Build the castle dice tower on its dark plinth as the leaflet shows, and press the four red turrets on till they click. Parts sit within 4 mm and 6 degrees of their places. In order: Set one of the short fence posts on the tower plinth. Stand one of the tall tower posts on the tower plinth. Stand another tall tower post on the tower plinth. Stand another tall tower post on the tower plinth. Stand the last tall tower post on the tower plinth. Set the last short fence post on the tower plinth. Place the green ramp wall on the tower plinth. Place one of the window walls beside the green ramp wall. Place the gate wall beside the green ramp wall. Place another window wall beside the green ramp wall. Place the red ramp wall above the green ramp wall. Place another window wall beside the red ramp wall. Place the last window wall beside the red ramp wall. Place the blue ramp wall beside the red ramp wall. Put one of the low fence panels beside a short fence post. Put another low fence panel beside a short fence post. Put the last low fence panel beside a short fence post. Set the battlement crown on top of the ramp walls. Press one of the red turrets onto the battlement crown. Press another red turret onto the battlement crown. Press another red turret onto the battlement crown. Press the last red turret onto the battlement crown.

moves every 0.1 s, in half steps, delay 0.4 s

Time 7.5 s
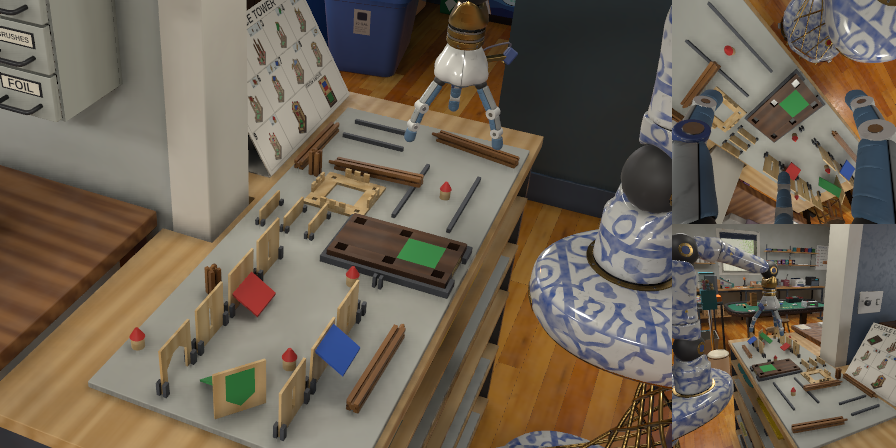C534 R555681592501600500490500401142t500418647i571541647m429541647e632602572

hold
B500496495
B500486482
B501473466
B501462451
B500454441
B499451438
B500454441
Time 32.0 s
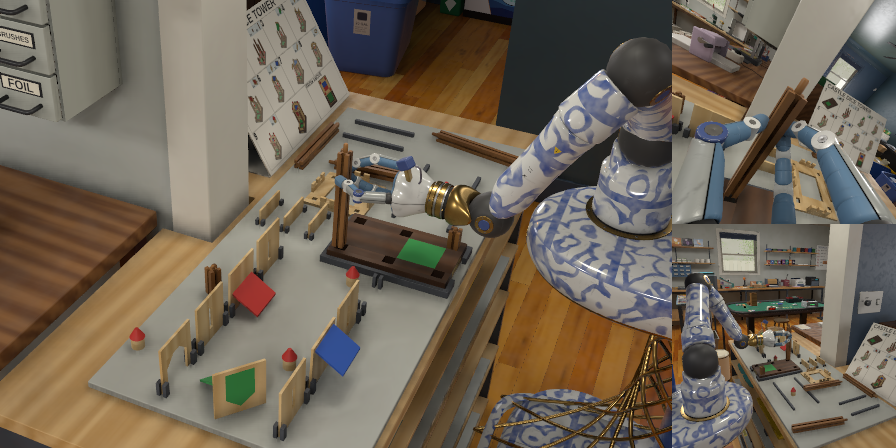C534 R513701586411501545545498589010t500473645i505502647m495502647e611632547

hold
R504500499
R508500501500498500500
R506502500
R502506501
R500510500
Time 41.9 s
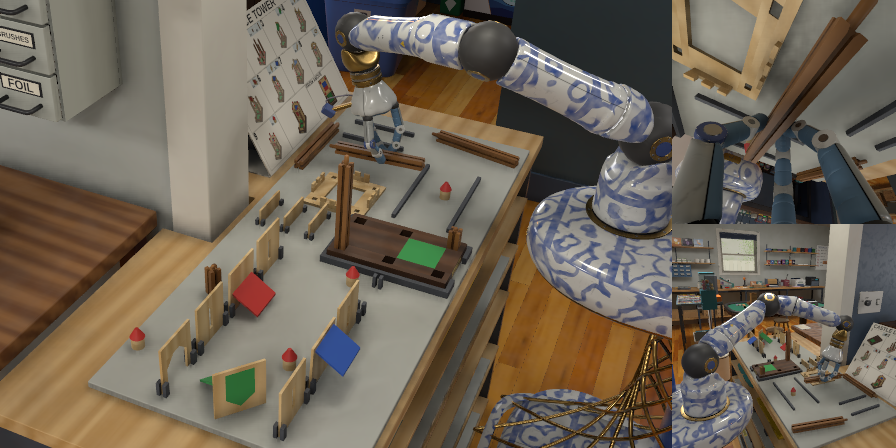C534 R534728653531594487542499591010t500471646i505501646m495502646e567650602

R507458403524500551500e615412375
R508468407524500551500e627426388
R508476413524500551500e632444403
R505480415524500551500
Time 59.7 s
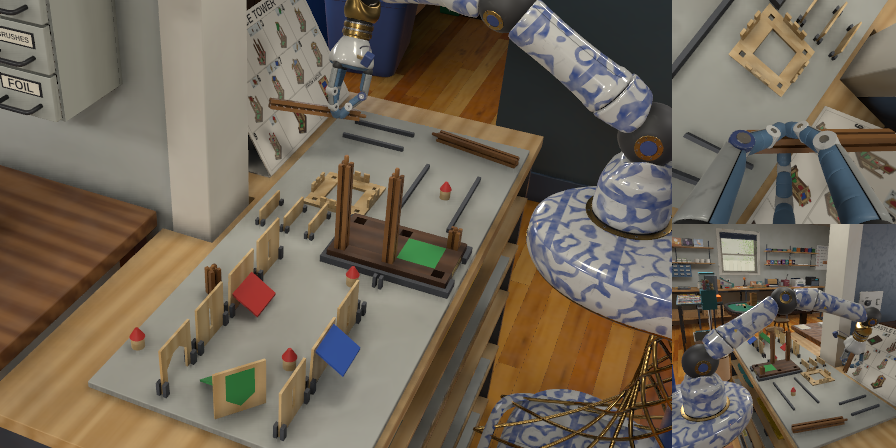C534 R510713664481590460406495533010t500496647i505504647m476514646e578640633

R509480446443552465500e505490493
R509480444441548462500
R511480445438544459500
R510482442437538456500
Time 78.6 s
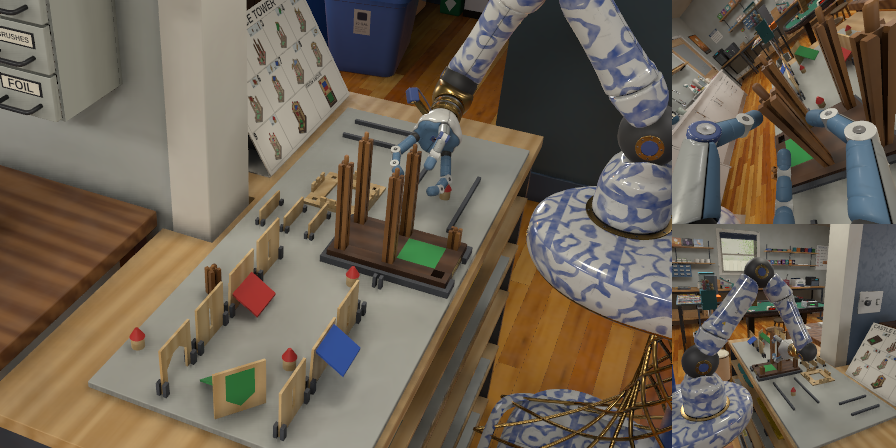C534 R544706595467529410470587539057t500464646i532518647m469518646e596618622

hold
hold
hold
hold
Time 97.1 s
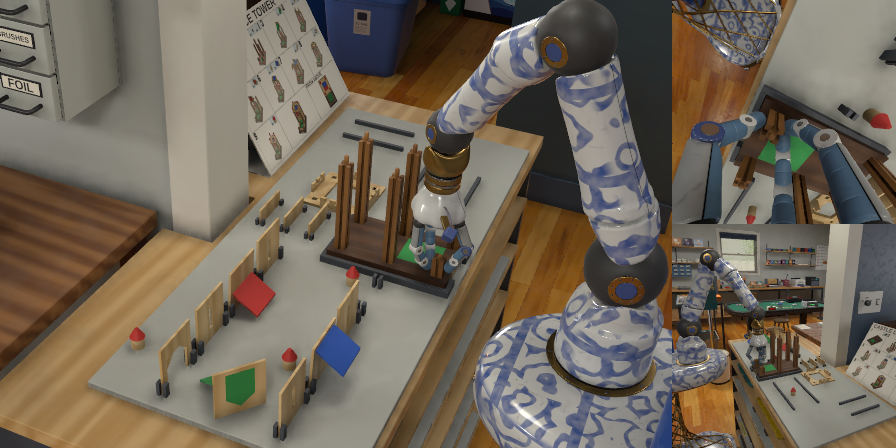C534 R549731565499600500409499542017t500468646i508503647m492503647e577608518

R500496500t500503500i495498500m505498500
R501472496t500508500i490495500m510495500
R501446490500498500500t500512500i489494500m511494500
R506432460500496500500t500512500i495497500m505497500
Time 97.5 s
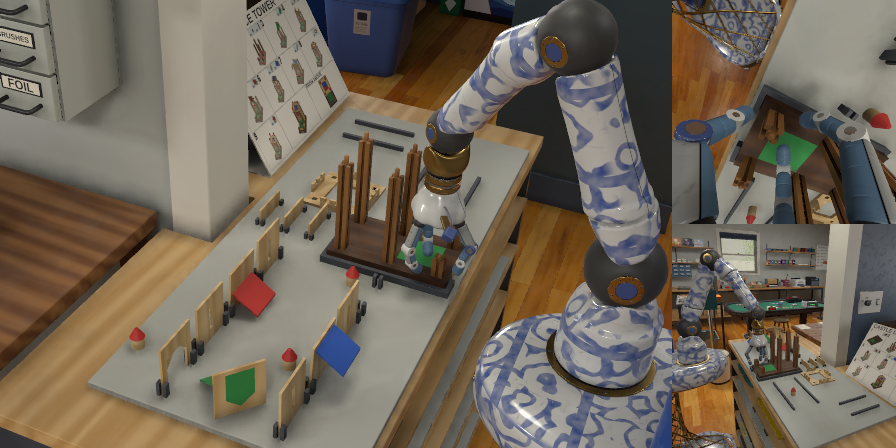C534 R549731565499600500409499542058t500452647i528515647m472516647e577608518

R506434424500494500500t500512500i497498500m503498500
R498444397501492498500t500512500
R485456388499492497500t500509500
R466466388498490499500t500504498i493496497m507496497
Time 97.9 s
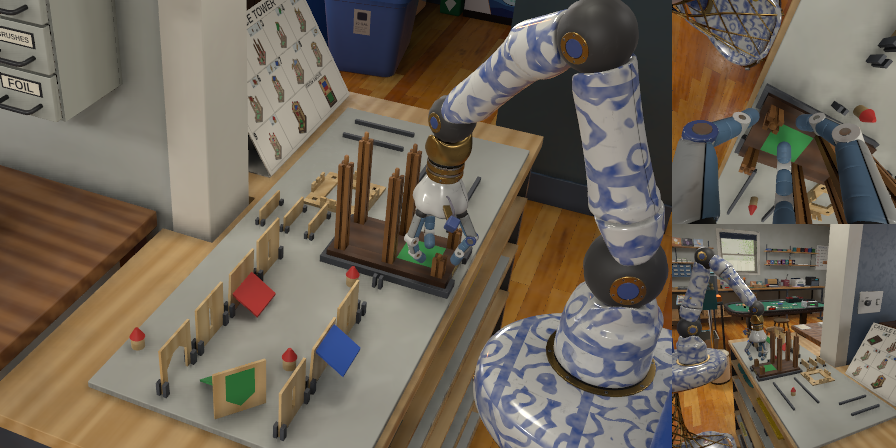C534 R549723564499600500409499542041t500462647i520512647m480512647e582606515

R452470390498490499500t500502500i500500499m500500499
R438474393498488499500t500503499i498499499m502499499
R429478396498486499500t500509497i493496496m507496496
R421482401498486499500t500514495i485491492m515491492
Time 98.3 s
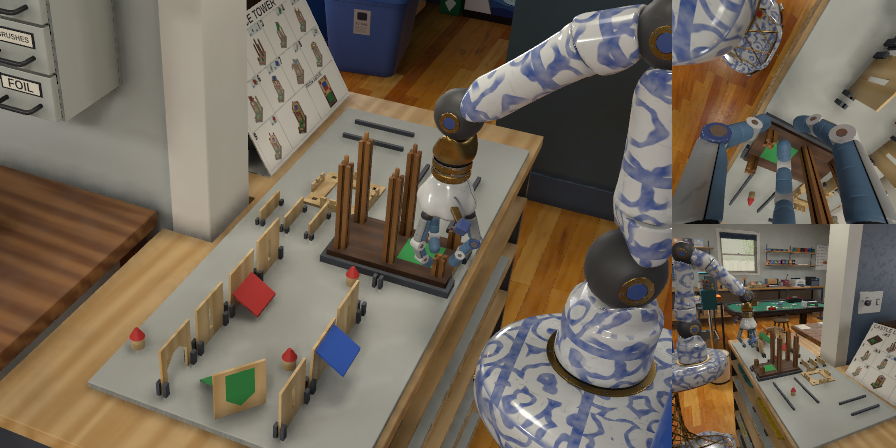C534 R548712543500600501407499536029t500475647i518510647m482511647e604602510

R414486408497486501500t500499501i504502501m497502501
R407490416496486501500t500495503m492505504
R401494420496486501500i511507505
R397496425497488501500
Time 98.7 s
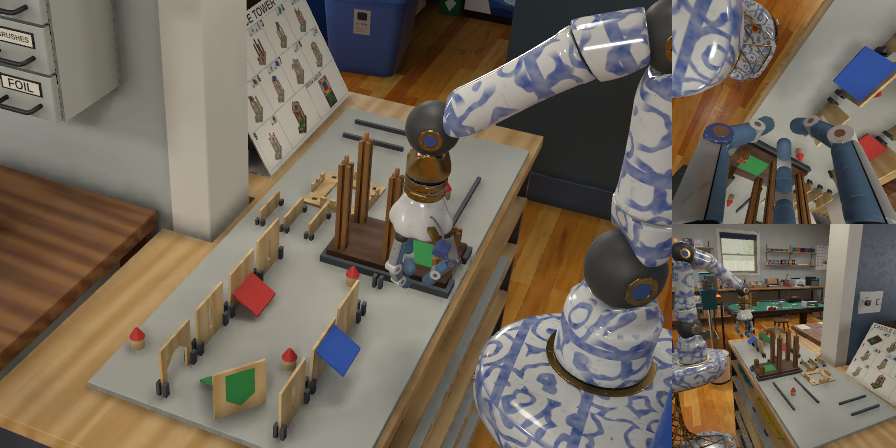C534 R535707521500600502404500528016t500481644i512507644m487507644e604602508

R395500431499488502500m498501501
R391506438499488502500
R387512443497488501500
R387518447497490501500
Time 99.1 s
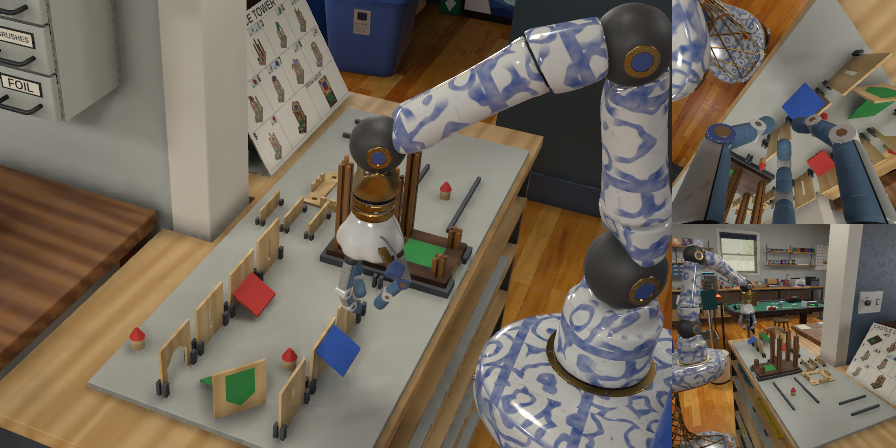C534 R515705504501600501402500519024t500479646i517510646m483510646e589603503

R390526452499490502500e406560466
R411538464499492502500e421558472
R434546476499494502500e441548481
R465534490
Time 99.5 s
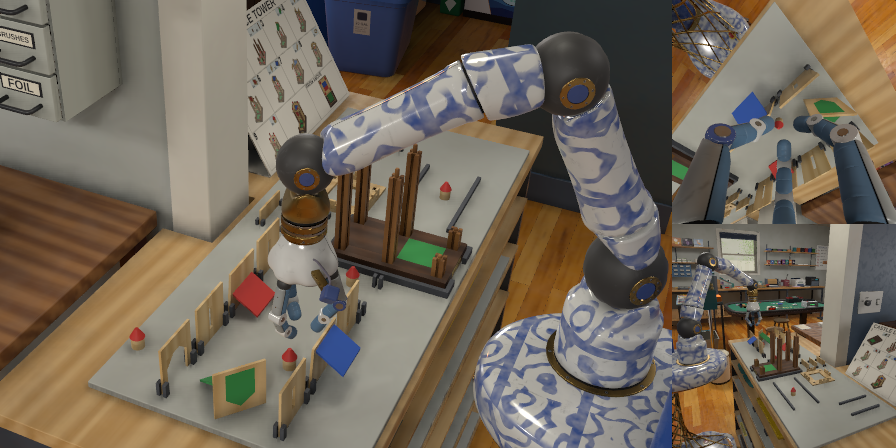C534 R492706492501600501401501511026t500479646i518511646m482510647e570610496

R487516495
hold
hold
hold
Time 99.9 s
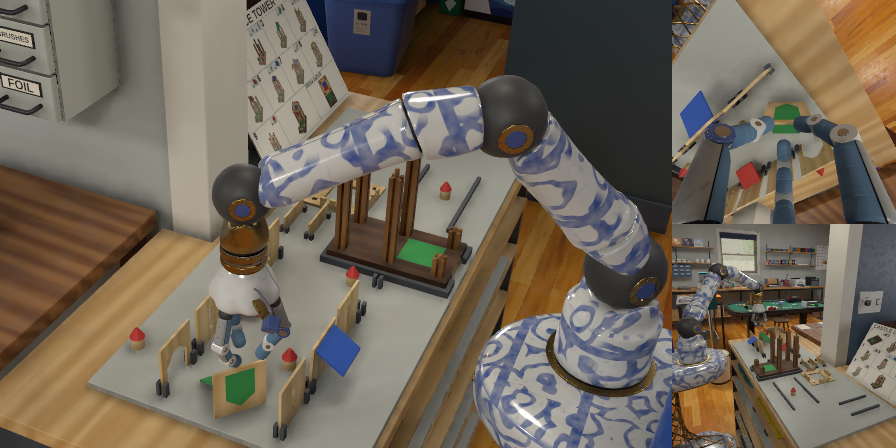C534 R476713485501600501400501506026t500479646i518511646m482510647e553622491

R496522505497500501500
R495544509496500501500
R495550507
R497542503
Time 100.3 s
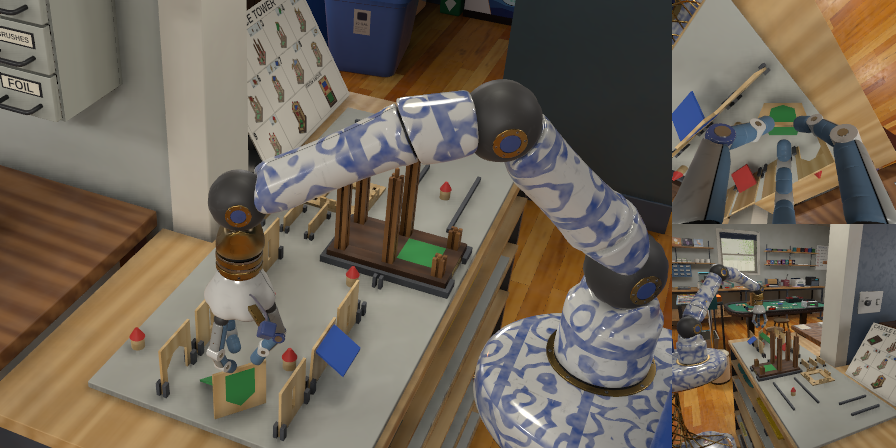C534 R475714485500600501400500506026t500479646i518511646m482510647e551623490

R500522500
R500508500
hold
hold
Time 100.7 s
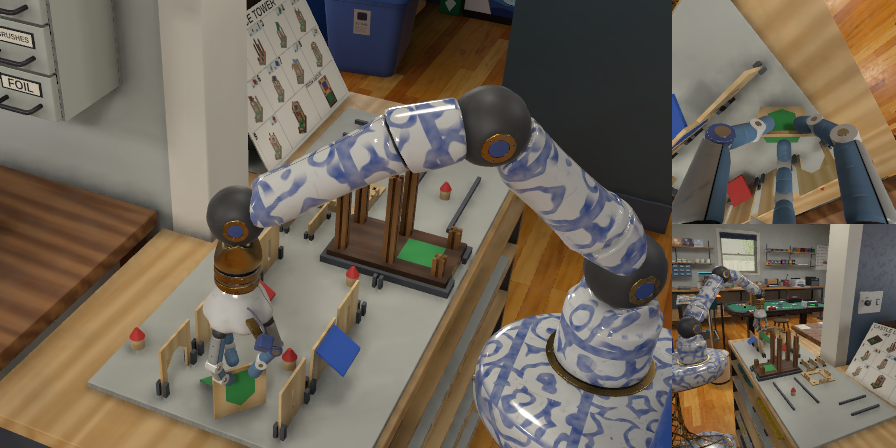C534 R474722486500600499400500506026t500479646i518511646m482510647e549625491

R501498503t500505500i497498500m504497500
hold
Rt500505500i496498500m505497500
Rt500505500i496498500m505497500
Rt500505500i496498500m505498500
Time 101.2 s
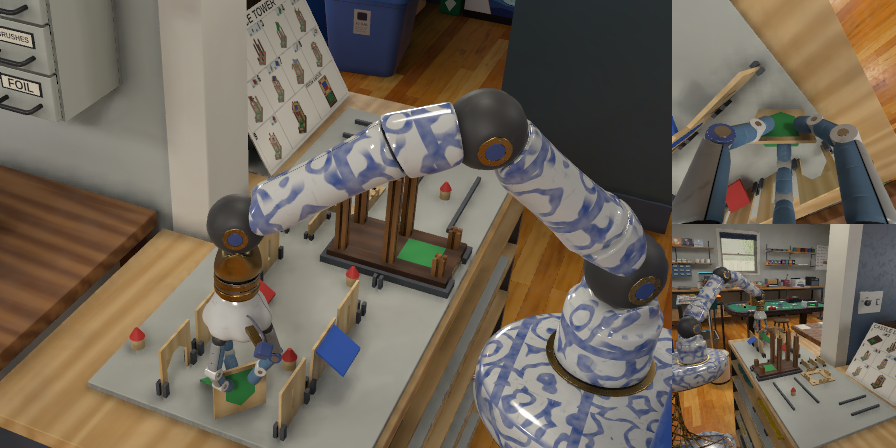C534 R474724486500600499400500506026t500479646i518511646m482510647e548626491

Rt500505500i496498500m505497500
Rt500505500i496498500m505497500
Rt500501500i496498500m501499499
Rt500499500i496498500
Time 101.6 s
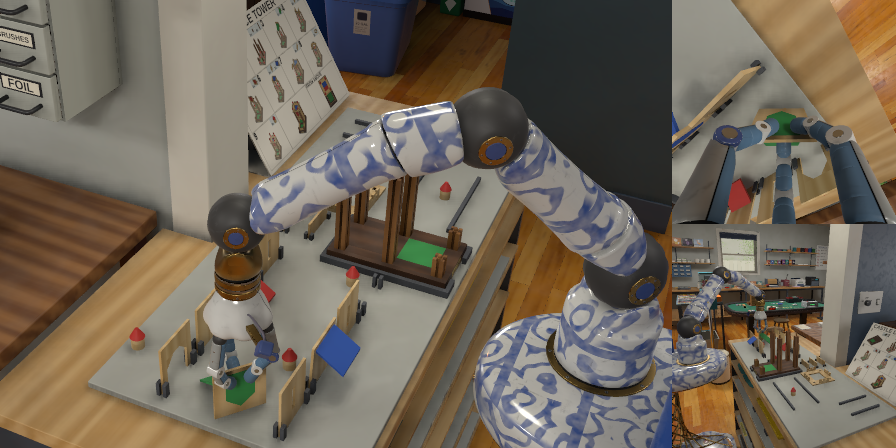C534 R474724486500600499400500506014t500485647i514508646m487507647e548626491

Ri496497500
Ri495497500
R500498500t500501499i499499499m502499499
R500488500t500510495i489494492m513493493
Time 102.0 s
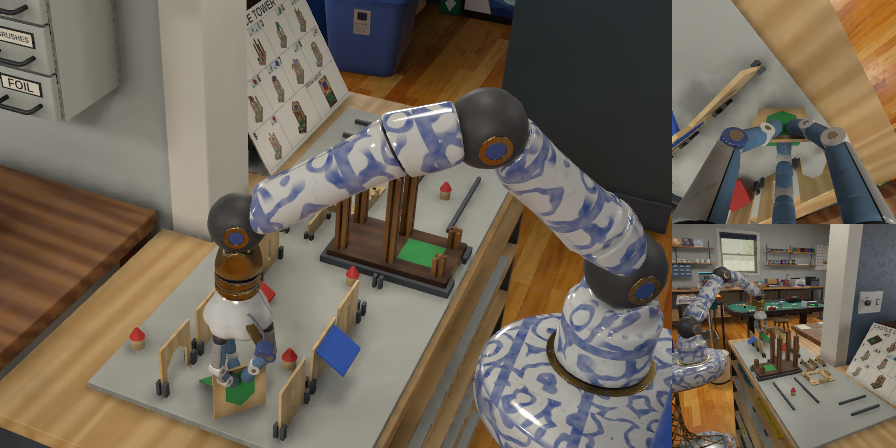C534 R474724486500600499400500506008t500489647i510506647m490506648e548626491

R500474500t500518490i479489484m523488485
R502458501t500522486i474486478m529484477
R502452501t500520488
R500466500t500519488i475488480m527484478
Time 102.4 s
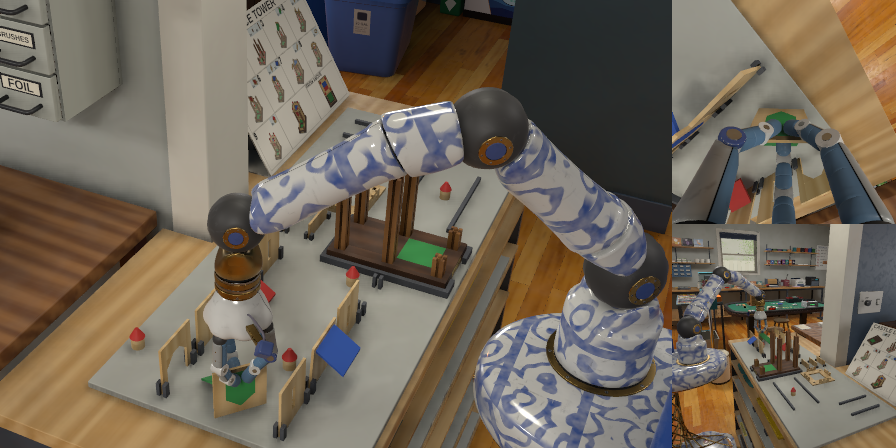C534 R474724486500600499400500506006t500488646i508503647m489506647e548626491

hold
R499500502
hold
hold
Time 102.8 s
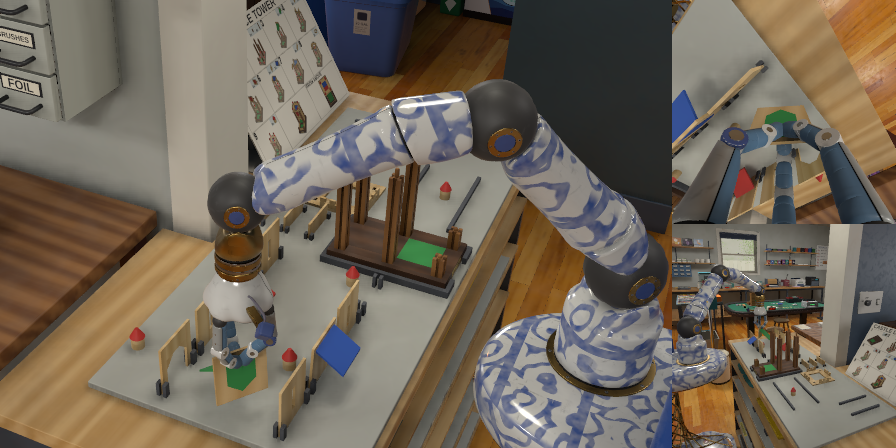C534 R474716486500600499400500506000t500493645i506501644m491505646e550624492

hold
R504472508500508500500
R508444520500518500500
R517424542498532499500
R525420562499542497500
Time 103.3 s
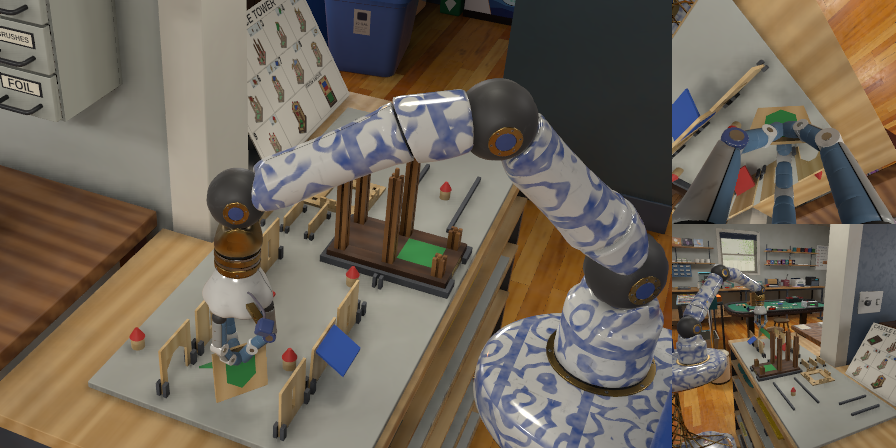C534 R474715487500600499400500506000t500493645i506501644m491505646e550624492

R529422578499550497500
R531428585499556497500
R534436589497562497500
R535442593498564495500
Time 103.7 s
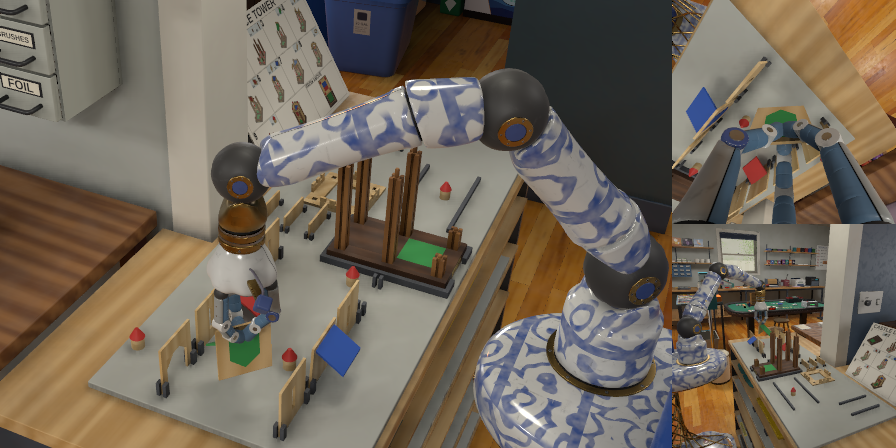C534 R476706491500600498402500518000t500493645i506501644m491505646e554620494

R536446596499568496500
R536448596499570496500
R537450598499572496500
R536454600499574496500
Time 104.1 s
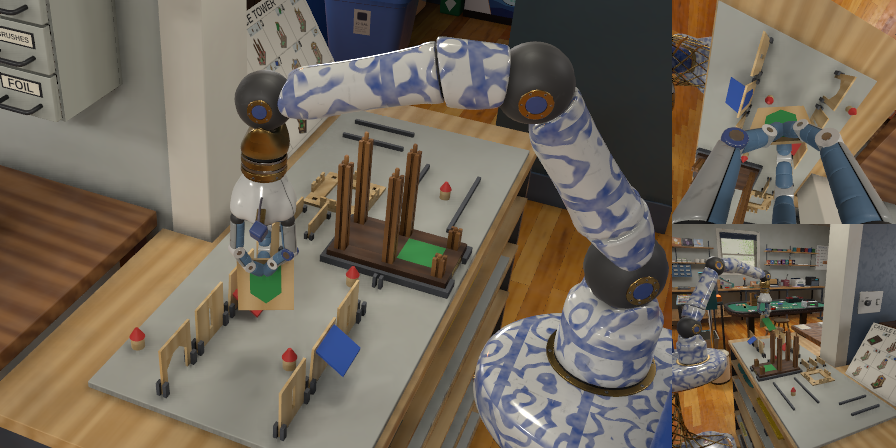C534 R482690508500600497417502556000t500493645i506501644m491505646e562614499

R538458601498576495500
R538460601498574493500
R538462603500572494500e486510522
R538466603500572494500
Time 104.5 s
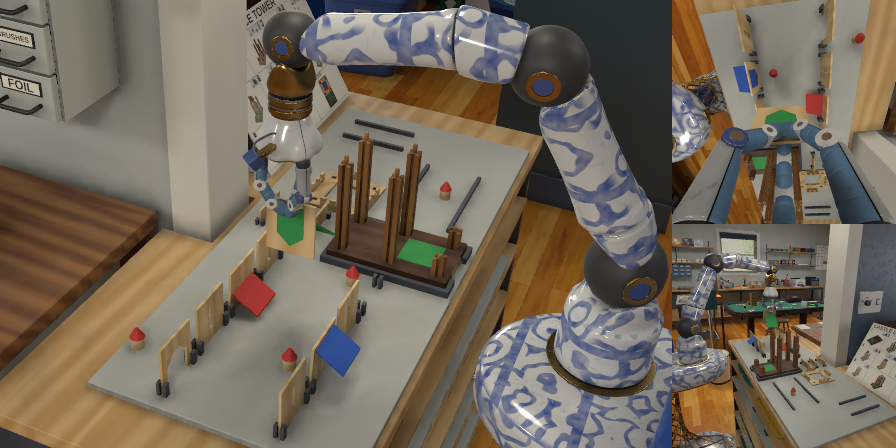C534 R490679528501600495455505589000t500493645i506501644m491505646e566611505

R540468601500570494500
R540472603500566494500
R539478605500562494500
R539484605500558494500
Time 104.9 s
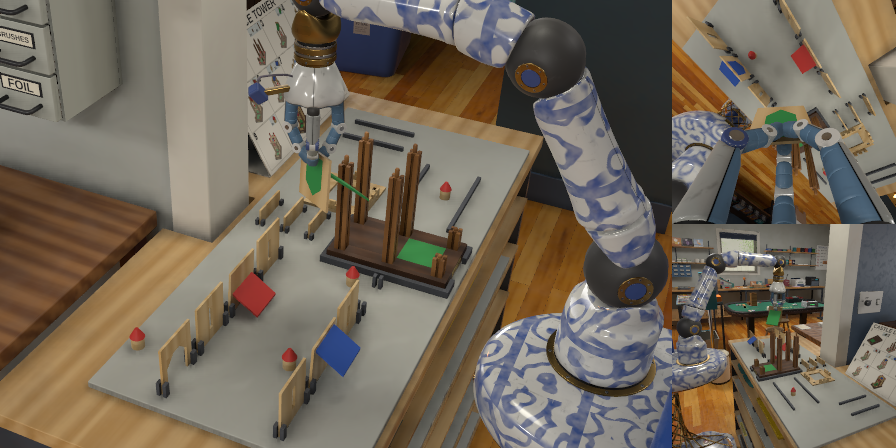C534 R498670550502600493508507599000t500493645i506501644m491505646e566612510

R540494608500552494500
R538504601499546496500
R529524578501534496500
R520536550501524498500
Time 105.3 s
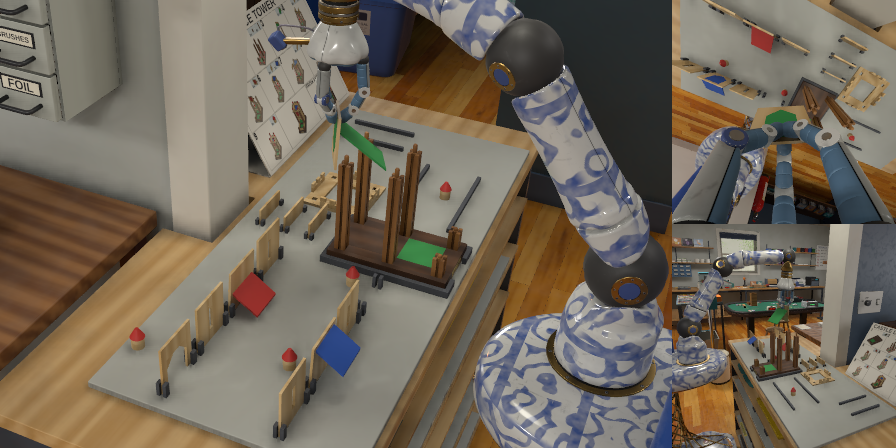C534 R506664571502600492555506584000t500493645i506501644m491505646e561616520

R509526522501512498500
hold
hold
hold
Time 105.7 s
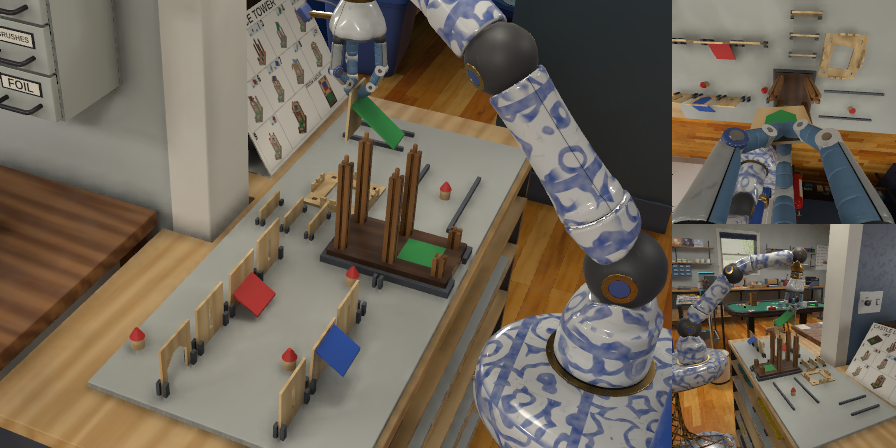C534 R514665592503599490579504561000t500493645i506501644m491505646e557623533

R500500500
hold
hold
hold
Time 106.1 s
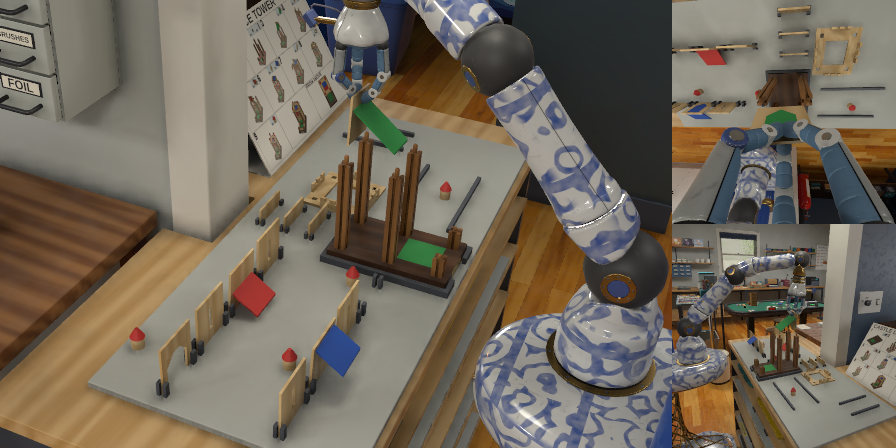C534 R515669595503599490583503556000t500493645i506501644m491505646e557624535

R501508503
R503518503500502500500
R503524503
R502524501
R500514500
R500504500
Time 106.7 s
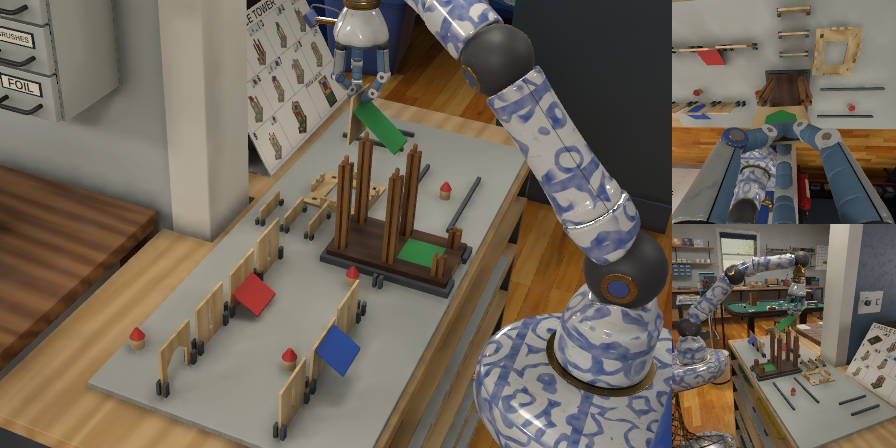C534 R515670595503599490582503556000t500493645i506501644m491505646e557624534

hold
hold
hold
R500500500497500501500
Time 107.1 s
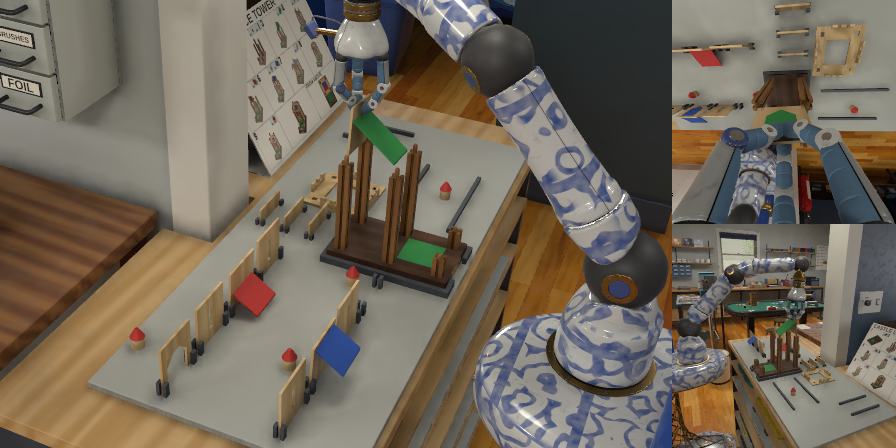C534 R515674595503599490583503556000t500493645i506501644m491505646e557624533

R502502501
R502506501
R500510500
R499510502
R501508504
R501508503
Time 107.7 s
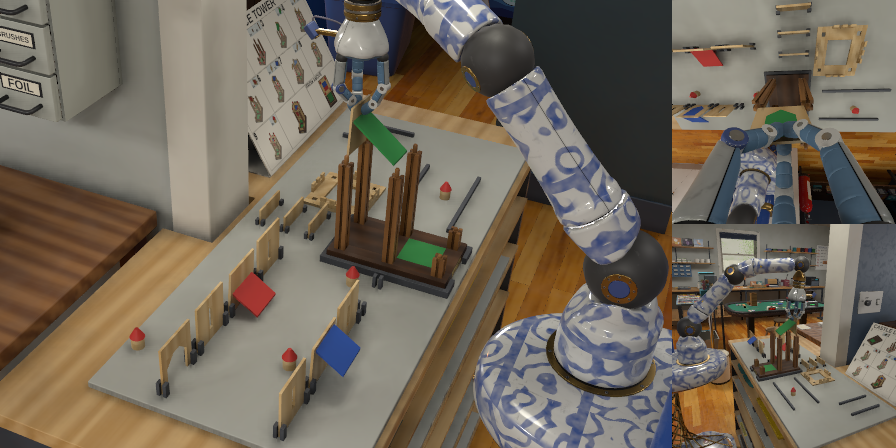C534 R516674595503599489583504556000t500493645i506501644m491505646e557624534

R502508501
R501508498
R499508497
R498506499
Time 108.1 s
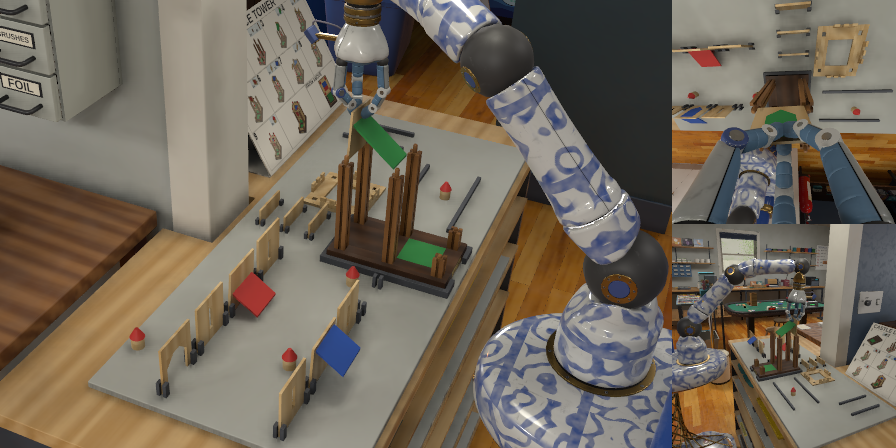C534 R516677596503599489583504556000t500493645i506501644m491505646e557624534

hold
hold
hold
R496514492510500495500
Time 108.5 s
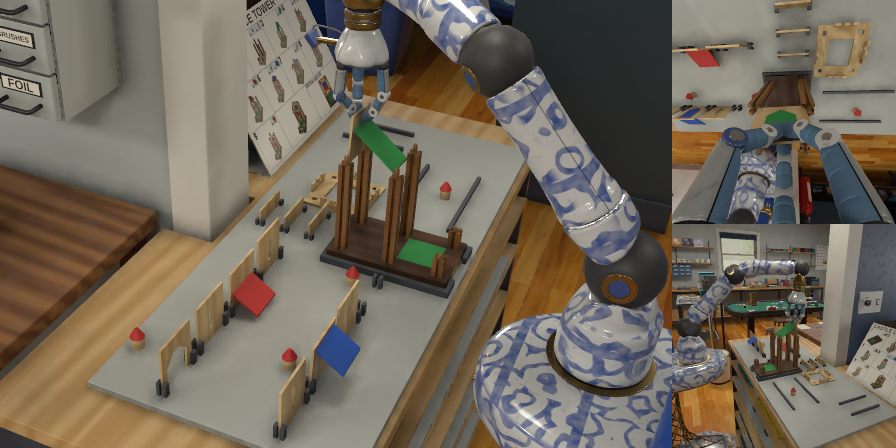C534 R516678596503599489583504556000t500493645i506501644m491505646e556624533

R495530485518500492500
R495542485514500490500
R498548495504500489500
R497554501495500483500
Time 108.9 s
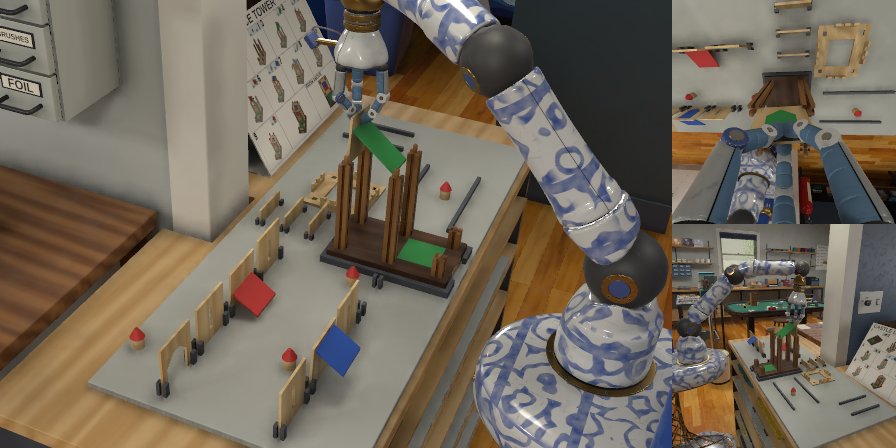C534 R516679596503599490583503556000t500493645i506501644m491505646e556624533

R497556501493500478500
R496556501491500478500
R498556499489500477500
R500556500489500477500
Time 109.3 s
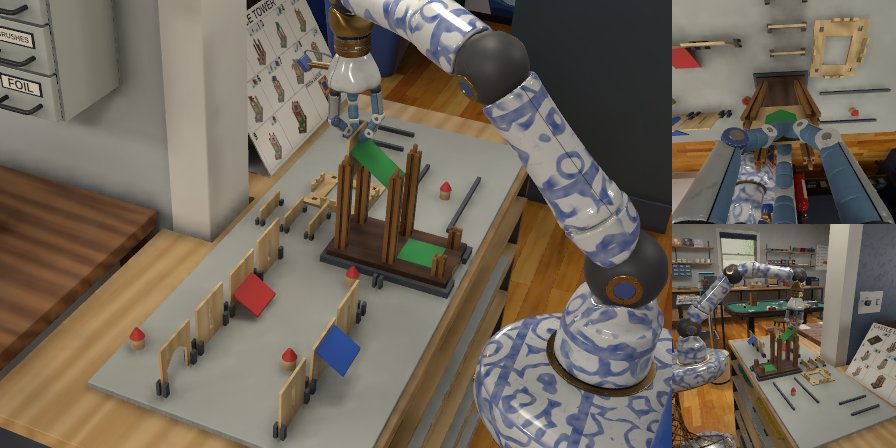C534 R515688594511599497583493556000t500493645i506501644m491505646e554623527

R498556499489498477500
R497556501492500480500
R499556502493500485500
R501554498495500490500i475489480
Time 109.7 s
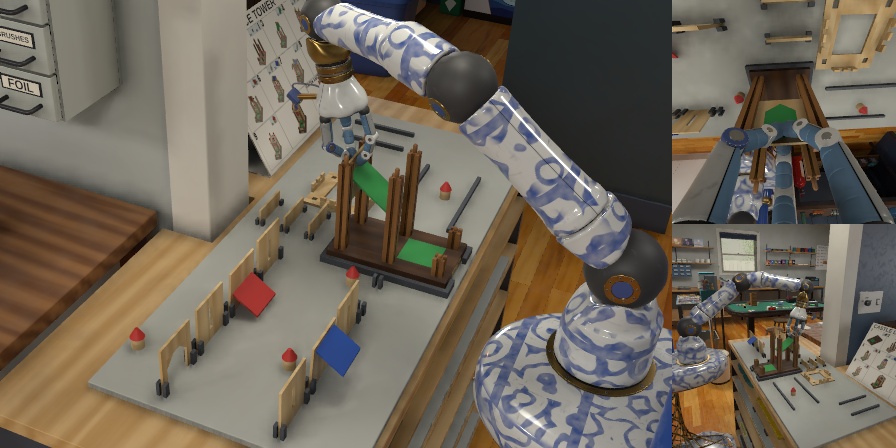C534 R515700594527596490581483557000t500493645i506500644m491505646e546633532

R501550498
R503540499m529484476e487518493
R503526499
R503512499
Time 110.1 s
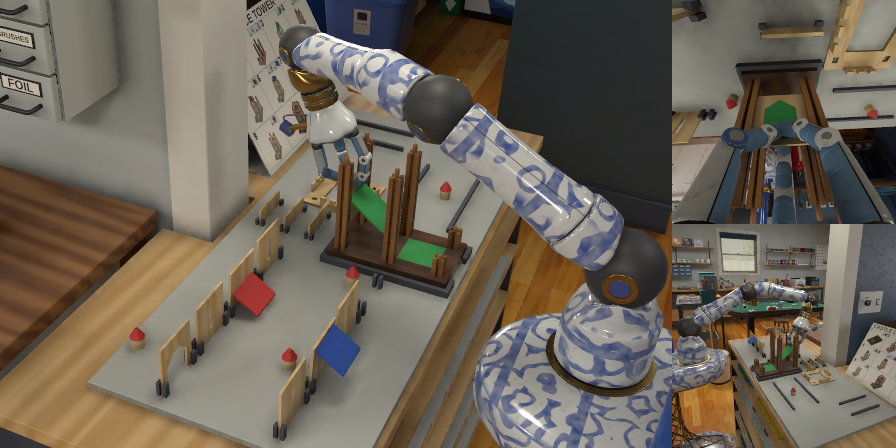C534 R514712594539591485578476558001t500493645i506500644m490506647e540645538

hold
hold
R501500498t500516490i478491483m526485479
Rt500505496i490497493m514492489
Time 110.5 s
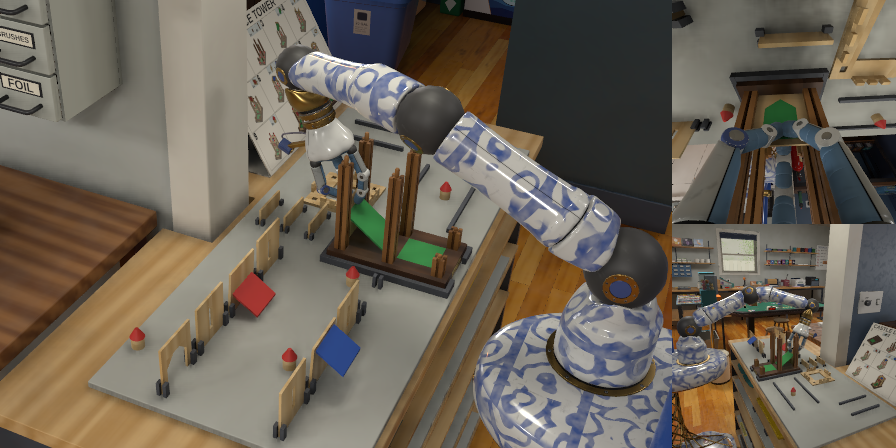C534 R514719594540591485578476558001t500493644i506500644m490506647e537649538

Rt500493501i505506501m500500498
Rt500488502i510509502m494503499
R500498500500500500500i510510503m493503500
Ri509509503m493503500
Ri504503502m497502501
hold
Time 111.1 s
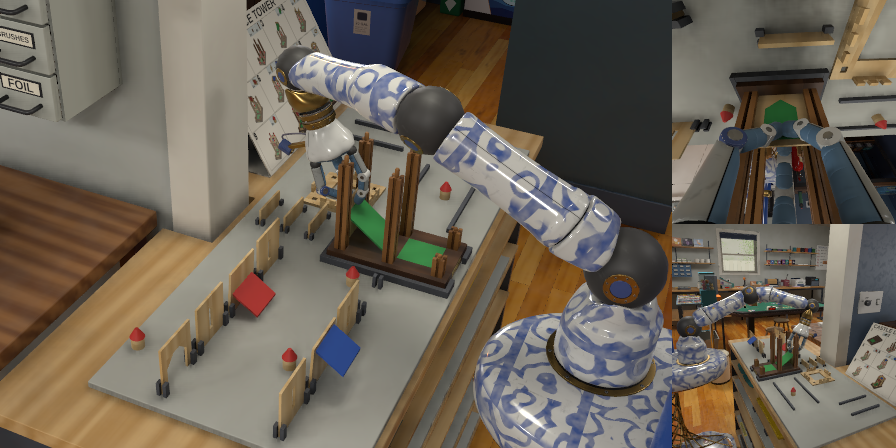C534 R515719594540591485578476558003t500491644i507501643m489507647e537649538

R496484501t500498500i501500500m499501500
R488456504
R482424502501500504500
R480398495502500507500
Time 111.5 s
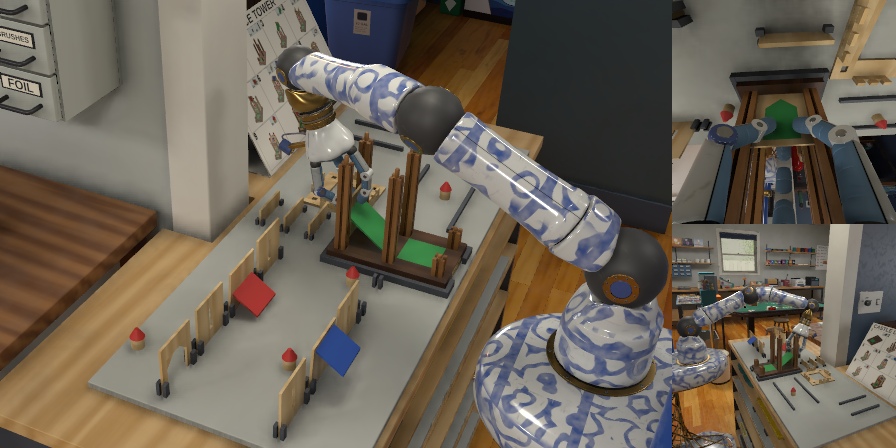C534 R515719594540591485578476558024t500481646i517511647m483510646e537649538

R476386483505498510500
R471386468504498512500
R464396453505498515500
R453406441505500517500
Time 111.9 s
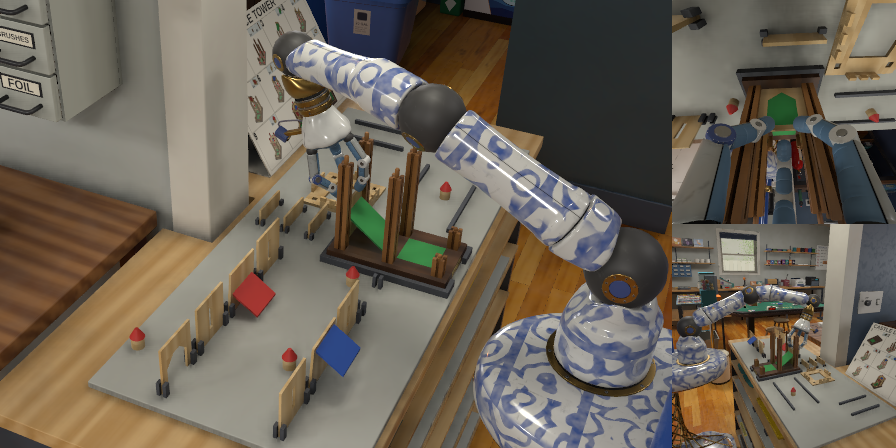C534 R512710594539591485578476558026t500479646i518511647m482511646e539648540

R445418429504500518500
R439432421504498518500
R436450411506498519500
R434466406507498517500
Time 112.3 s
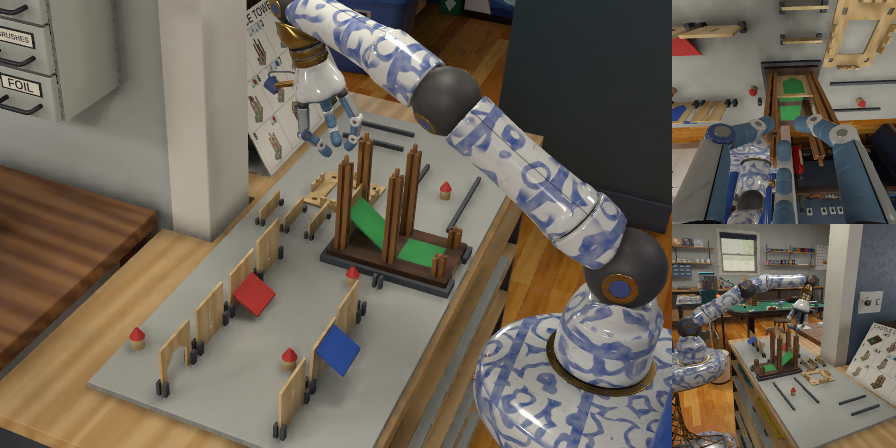C534 R505687588530595489579481558026t500479646i518511647m482511646e543640537

R432480404505498517500
R430496405505498517500
R430514405505498517500
R430530405503498514500
